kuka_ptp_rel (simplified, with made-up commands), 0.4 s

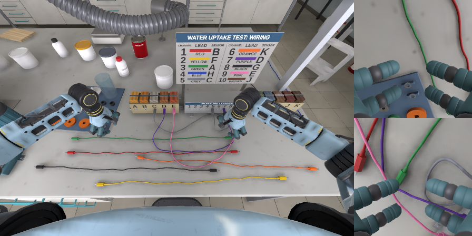R joints 41 50 -59 100 59 -86 11, 450 -244 50, 0 0 -100, 85 52 0, 28, tips 19 -22 109, 19 22 109, -19 23 109, -19 -23 109. L joints 39 60 -53 100 65 -85 10, 450 315 70, 0 0 -100, -91 40 0, 29, tips 19 22 109, 19 -23 109, -19 -22 109, -19 23 109. Torso joints 855. Base. Head 0 56. Camera 125 0 643, 55 0 -83, 0 -100 0

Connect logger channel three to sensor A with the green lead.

R: PTP_REL {A1 -1.29, A2 -1.53, A3 -0.12, A4 1.00, A5 -1.76, A6 -0.45, A7 16.01}
R: GRIP(28.4)
L: PTP_REL {A1 -4.26, A2 7.33, A3 3.44, A4 -4.70, A5 4.86, A6 4.98, A7 3.82}
L: GRIP(28.3)
